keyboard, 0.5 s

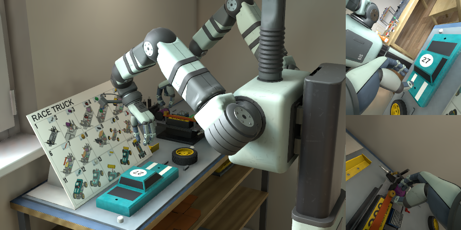R -33 632 1839, 0 100 -1, -78 1 63, 24, tips 13 21 104, 20 57 105, 6 58 105, -8 34 56. L -102 621 1470, 0 100 1, -72 -1 69, 24, tips 13 -21 104, 20 -57 106, 5 -57 106, -9 -34 55. Base. Camera 772, 0 35 94, 100 1 0

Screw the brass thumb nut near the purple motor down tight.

R> d1 f16 q44 L> w1 x1
